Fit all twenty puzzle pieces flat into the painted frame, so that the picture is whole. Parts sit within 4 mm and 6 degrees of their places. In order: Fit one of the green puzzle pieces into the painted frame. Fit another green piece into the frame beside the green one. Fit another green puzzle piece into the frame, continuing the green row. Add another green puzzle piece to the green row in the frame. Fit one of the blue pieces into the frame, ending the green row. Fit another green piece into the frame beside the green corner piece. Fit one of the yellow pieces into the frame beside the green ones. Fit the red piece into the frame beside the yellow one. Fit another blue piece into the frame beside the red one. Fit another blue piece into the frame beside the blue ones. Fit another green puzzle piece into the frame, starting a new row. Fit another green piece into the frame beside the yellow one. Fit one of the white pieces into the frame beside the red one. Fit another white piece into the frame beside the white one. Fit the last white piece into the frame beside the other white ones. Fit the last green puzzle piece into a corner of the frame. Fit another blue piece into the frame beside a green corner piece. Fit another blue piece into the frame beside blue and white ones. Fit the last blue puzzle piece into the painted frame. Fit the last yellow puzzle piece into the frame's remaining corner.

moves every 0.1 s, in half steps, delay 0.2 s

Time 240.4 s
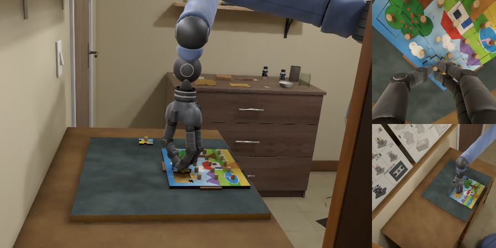C518 R504612517498600494580498440003t500487677i515514678m485510678e523485619

hold
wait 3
R502498500
R502500500500498500500
hold
R502502498
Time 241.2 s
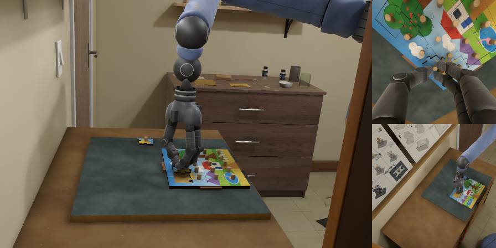C518 R504612517498600493579497439003t500487677i515514678m485510678e524486621

R502504498
R502506498
R502506498
R502506498
hold
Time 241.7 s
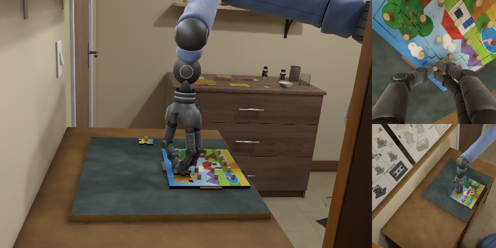C518 R504614517499600493580497440003t500487677i515514678m485510678e524487621

R502500498500502502500
hold
R502498498500500500500
hold
hold
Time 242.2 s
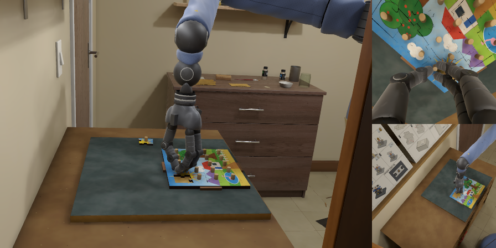C518 R504615517498600493579497439003t500487677i515514678m485510678e524488621

R502500498i500499500
Rt500501500
Rt500499500i500501500m500501500
Rt500497500i500502500m500503500
R502498498t500496500i500504500m500504500
R502494498t500495500i500505500m500505500
R502488498t500490500i500509500m500509500
R504484498t500492500i500504500
R504478500t500496500
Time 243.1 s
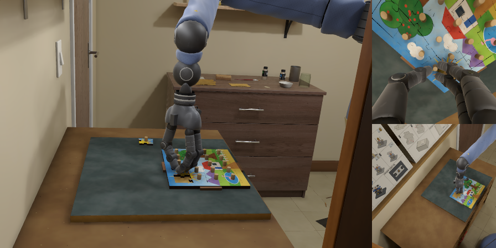C518 R504615517498600493580497440010t500483677i515517678m485514678e524488621

R502474502500496500500
R496472510500484500500e508478508
R490476520502468500500
R483482536502446500500
R477492552502428500500
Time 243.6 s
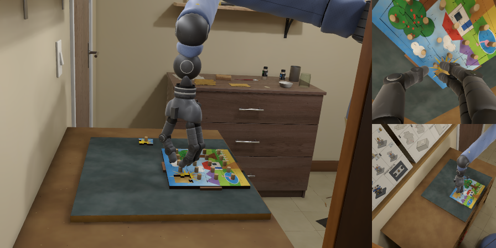C518 R504610518498600492583497444022t500477677i515522678m485521678e525484622

R475496558502420500500e519478532
R475496560502418502500
R475496558502416504500
R475498560504414502500
R475496564504414502500e514476514
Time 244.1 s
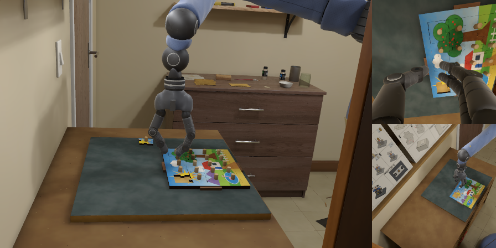C518 R497608531503600494600498503022t500477677i515521678m485521678e529478629

R475496566502414504500e518472518
R475496566502414504500e518474520
R475498566502412504500e516480518
R473496567502414504500e518480522
R473496569500414504500e520480522
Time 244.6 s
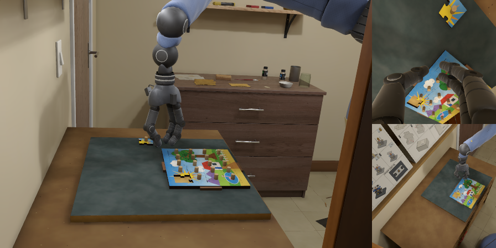C518 R490608549503600498568499573022t500477677i515521678m485521678e534471634

R471496569500414504500
R473498571500414502500
R471500569500414502500
R473502565500422504500
R479504546500440504500e510510522
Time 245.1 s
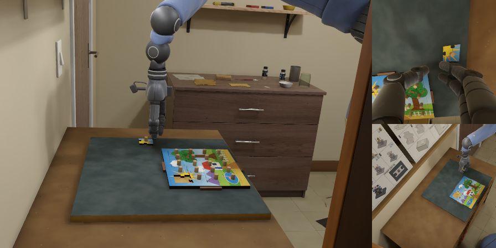C518 R482608568502600500495500600022t500477677i515521678m485521678e540465641

R487506530500460502500e504528524
R494508514502480500500e498534518
R500506502e496532512
R502504498e496528510
R502500498500500502500e500522512
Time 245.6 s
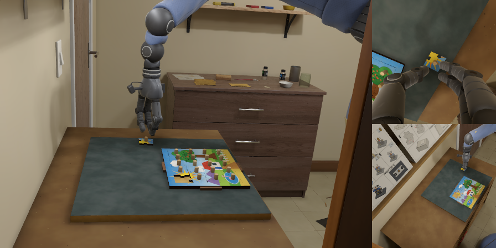C518 R477610579500600500449501586022t500477677i515521678m485522678e542468646

Re500516508
hold
hold
R502504496t500502500i500498500m500498500e496516502
R504510498t500505500i500495500m500495500e494528504
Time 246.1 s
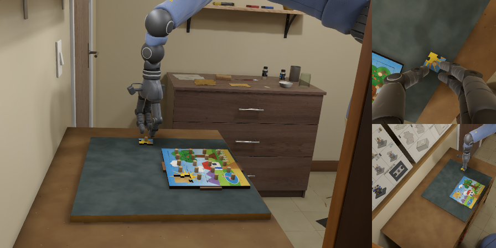C518 R477611579500600500449500586022t500477677i515521678m485522678e543472649

R504518498t500505500i500495500e494536508
R502518498t500505500i500495500m500495500e494536508
R502516500t500505500i500495500m500495500
R502508498500500500500t500505500i500495500m500495500
Rt500505500i500495500m500495500
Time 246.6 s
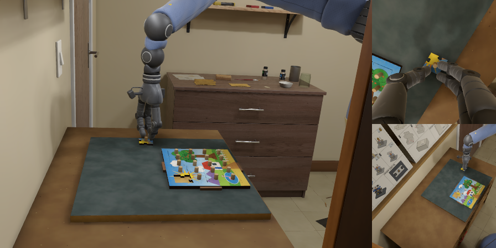C518 R477615579500600500449500586012t500482677i515517678m485517678e542477650

R502498498t500501500i500499500m500495500
Rt500499500m500495500
Rt500502499i500497499m500500499
hold
Rm500502500
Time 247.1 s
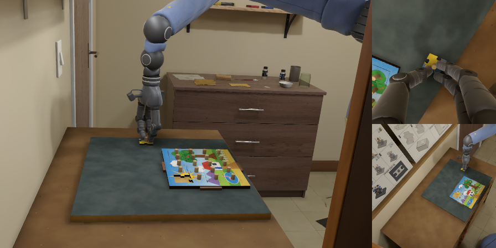C518 R477616579500600500449500586004t500485677i515514679m485509678e541478650

R504490498
R504482498
R504470494500504500500
R506462488500512500500
R513462470500532500500
